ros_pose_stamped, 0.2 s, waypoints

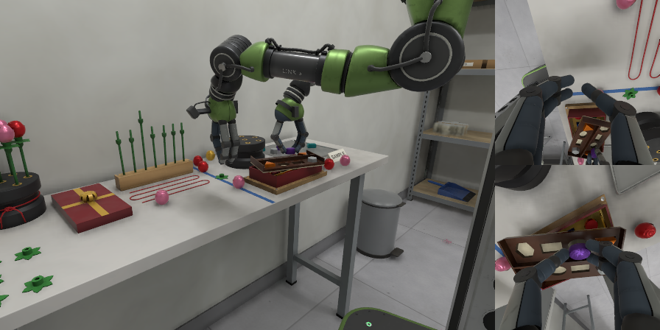R 436 -35 89, -2 -3 -100, -62 -78 4, 24, tips 0 -20 145, 12 21 146, -12 20 147. L 492 235 122, -4 2 -100, 88 -48 -4, 11, tips 0 15 145, 12 -13 146, -12 -14 147. Base. Camera 63 819 334, 50 -81 -31, -85 -52 -1
right_pose: {position: {x: 0.4359, y: -0.0350, z: 0.0888}, orientation: {x: 0.944, y: -0.329, z: -0.006, w: 0.018}}
right_gripper: {position: 0.0238}
right_thumb: {thumb_x: 0.0000, thumb_y: -0.0204, thumb_z: 0.1451}
right_index: {index_x: 0.0115, index_y: 0.0206, index_z: 0.1465}
right_middle: {middle_x: -0.0115, middle_y: 0.0204, middle_z: 0.1468}
left_pose: {position: {x: 0.4920, y: 0.2354, z: 0.1218}, orientation: {x: -0.860, y: -0.509, z: 0.011, w: 0.017}}
left_gripper: {position: 0.0113}
left_thumb: {thumb_x: 0.0000, thumb_y: 0.0147, thumb_z: 0.1453}
left_index: {index_x: 0.0115, index_y: -0.0133, index_z: 0.1461}
left_middle: {middle_x: -0.0115, middle_y: -0.0141, middle_z: 0.1469}
base: {forward: 0.0000, left: 0.0000, turn_left: 0.000}

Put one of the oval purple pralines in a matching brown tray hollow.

right_pose: {position: {x: 0.4360, y: -0.0351, z: 0.0822}, orientation: {x: 0.940, y: -0.342, z: -0.003, w: 0.015}}
right_gripper: {position: 0.0092}
right_thumb: {thumb_x: 0.0000, thumb_y: -0.0158, thumb_z: 0.1440}
right_index: {index_x: 0.0115, index_y: 0.0160, index_z: 0.1454}
right_middle: {middle_x: -0.0115, middle_y: 0.0160, middle_z: 0.1458}
left_pose: {position: {x: 0.4917, y: 0.2353, z: 0.1219}, orientation: {x: -0.860, y: -0.509, z: 0.011, w: 0.017}}
left_gripper: {position: 0.0114}
left_thumb: {thumb_x: 0.0000, thumb_y: 0.0150, thumb_z: 0.1454}
left_index: {index_x: 0.0115, index_y: -0.0129, index_z: 0.1457}
left_middle: {middle_x: -0.0115, middle_y: -0.0139, middle_z: 0.1469}
base: {forward: 0.0000, left: -0.0001, turn_left: 0.000}
